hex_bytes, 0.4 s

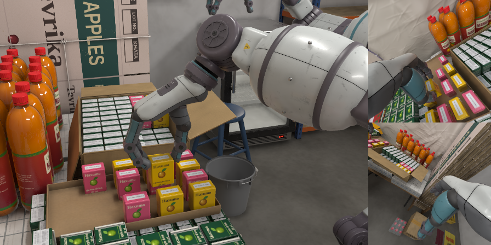R 171 195 1429, 0 100 0, -96 0 -26, 119, tips 21 -14 152, 30 130 154, 6 130 155. L -50 369 662, -3 100 -1, 95 3 30, 42, tips 21 -24 153, 34 -86 154, 9 -85 155. Base. Camera 622, 0 41 91, 100 0 0

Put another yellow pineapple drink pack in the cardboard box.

800800800800800800000800800800800800800800800800B2C88E68480080981DC59800800800800800800800800800800800800
